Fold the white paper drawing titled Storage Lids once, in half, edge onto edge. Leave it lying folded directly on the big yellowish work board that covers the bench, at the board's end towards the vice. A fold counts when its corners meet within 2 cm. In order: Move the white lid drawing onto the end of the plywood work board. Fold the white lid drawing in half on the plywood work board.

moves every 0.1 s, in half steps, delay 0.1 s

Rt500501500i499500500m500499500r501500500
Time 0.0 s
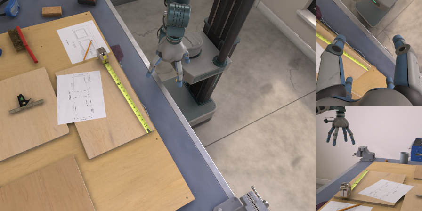C559 R522690414500600500547500412160t500407658i593500658m500593658r407500658e528650481

R487504499500504500500t500512500i488500500m500488500r512500500
R466512499499510502500
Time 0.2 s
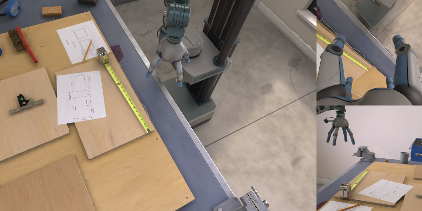C559 R522690414500600500547500412160t500407658i593500658m500593658r408500658e528650481

R440522499497518501500t500511500i489500500m500489500r511500500
R416530499497526501500t500510499i490500499m500490499r510500499
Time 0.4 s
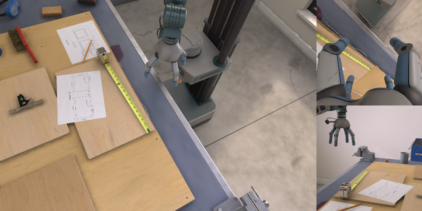C559 R515693413499600499541500409144t500419658i582500658m500582658r418500658e527650481

R403534498499530502500t500501500i498500500m500498500r502500500
R399536497498530504500t500505500i492500501m500492501r508500501
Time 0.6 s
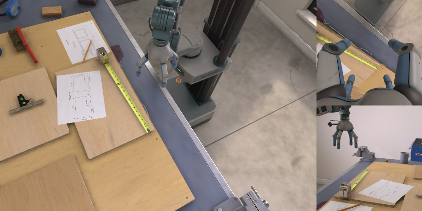C559 R508696413499600499533499406136t500423658i578500658m500578658r422500658e526650481

R399536497497530503500t500501500i499500500m500499500r501500500
R399534497497532503500t500507501i493500501m500493501r507500501
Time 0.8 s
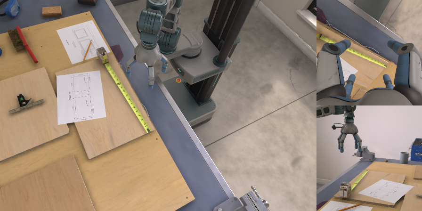C559 R497700413498600499522499402134t500423658i576500658m500576658r424500658e523651480

R399534497497532503500t500502500i498500499m500498499r502500499e428520476
R400534499496530505500t500503500i496500500m500496500r504500500e410532477
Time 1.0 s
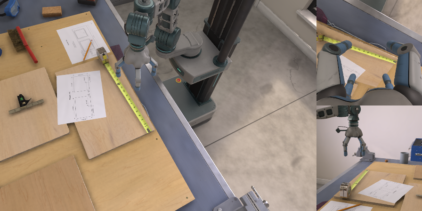C559 R483704412497600498507499400127t500427658i573500658m500573658r427500658e514653476

R400536501497530503500t500507500i490500500m500490500r510500500e413540481
R401536497497530503500t500502500i497500500m500497500r503500500
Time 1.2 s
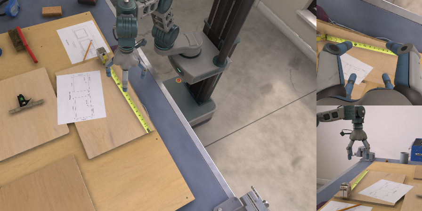C559 R475707413495600498499498400125t500428658i572500658m500572658r428500658e509655475

R402536496497530503500t500498499i503500499m500503499r497500499
R399536497497530503500
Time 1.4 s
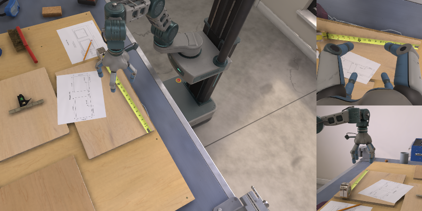C559 R464711412494600498488497401117t500431658i567500658m500567658r433500658e500659473

R400534495497532503500
R402534496497532503500t500499500
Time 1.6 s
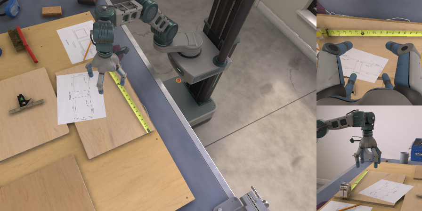C559 R453716412493600497476496403125t500427657i572500657m500572657r428500657e493664471

R400534495497530503500
R400532495498530506500
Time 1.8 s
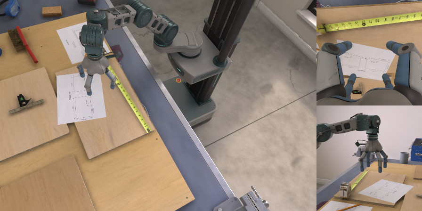C559 R440721412493600497462495408127t500427657i573500657m500573657r427500657e485672467

R414528494498526506500
R435520494498520504500
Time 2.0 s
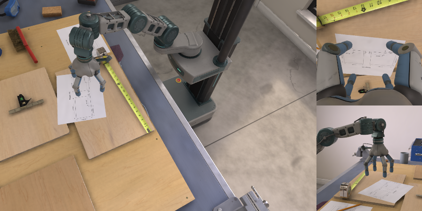C559 R430724412491600498453494412127t500427657i573500657m500573657r427500657e480677464

R460510496499512502500
R484502496
